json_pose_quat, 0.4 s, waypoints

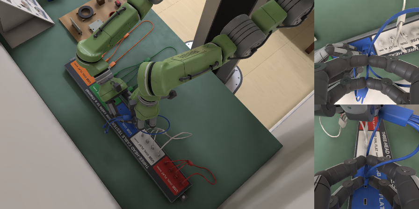R 612 -23 65, 22 84 -49, 97 -22 7, 0, tips 19 -7 144, 18 6 147, -18 8 147, -18 -11 147. L 607 12 137, 12 -9 -99, 57 82 0, 0, tips 18 9 131, 18 -5 132, -18 -7 132, -18 7 132. Base. Camera 829 185 980, -32 -17 -93, -61 79 6
{"right": {"position": [0.612, -0.023, 0.065], "rotation": [0.292, -0.661, -0.554, -0.413], "gripper": 0.000, "thumb": [0.019, -0.007, 0.144], "index": [0.018, 0.006, 0.147], "middle": [-0.018, 0.008, 0.147], "ring": [-0.018, -0.011, 0.147]}, "left": {"position": [0.607, 0.012, 0.137], "rotation": [0.071, 0.296, 0.952, -0.023], "gripper": 0.000, "thumb": [0.018, 0.009, 0.131], "index": [0.018, -0.005, 0.132], "middle": [-0.018, -0.007, 0.132], "ring": [-0.018, 0.007, 0.132]}, "base": [0.000, 0.000, 0.000]}

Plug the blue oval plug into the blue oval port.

{"right": {"position": [0.611, -0.023, 0.066], "rotation": [0.268, -0.670, -0.552, -0.418], "thumb": [0.019, 0.021, 0.127], "index": [0.018, -0.031, 0.118], "middle": [-0.018, -0.031, 0.118], "ring": [-0.018, 0.027, 0.119]}, "left": {"position": [0.606, 0.012, 0.138], "thumb": [0.018, 0.001, 0.126], "index": [0.018, 0.006, 0.124], "middle": [-0.018, 0.004, 0.124], "ring": [-0.018, -0.005, 0.125]}}
